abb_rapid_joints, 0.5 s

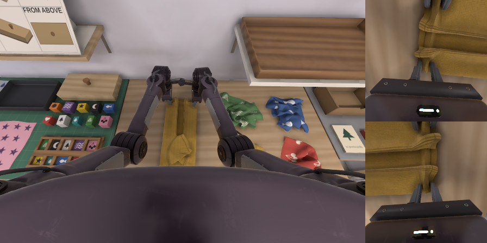R joints 31 -11 -7 57 -3 -88 -75, 596 -63 817, 1 11 -99, 100 -1 1, 23. L joints 33 -11 -6 54 0 -87 -79, 605 74 817, 0 -11 -99, -100 1 0, 23. Torso joints 791. Base. Head 0 62. Camera 120 0 1483, 47 0 -88, 0 -100 0
T_ROB_R: MoveAbsJ [31.3,-11.1,-7.1,56.7,-2.5,-87.5,-75.1], vmax, fine, tool0;
T_ROB_R: g_MoveTo 23.4;
T_ROB_L: MoveAbsJ [33.2,-10.9,-5.7,54.1,-0.3,-86.9,-79.5], vmax, fine, tool0;
T_ROB_L: g_MoveTo 23.0;
Set_torso [791.0];
Set_base [0.0,0.0,0.0];
Set_head [0.1,62.0];

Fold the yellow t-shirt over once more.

T_ROB_R: MoveAbsJ [30.6,-11.2,-7.2,57.4,-2.6,-88.0,-75.0], vmax, fine, tool0;
T_ROB_R: g_MoveTo 16.0;
T_ROB_L: MoveAbsJ [32.1,-10.9,-5.9,55.6,-0.4,-87.3,-79.4], vmax, fine, tool0;
T_ROB_L: g_MoveTo 15.2;
Set_base [-0.1,-0.2,0.0];
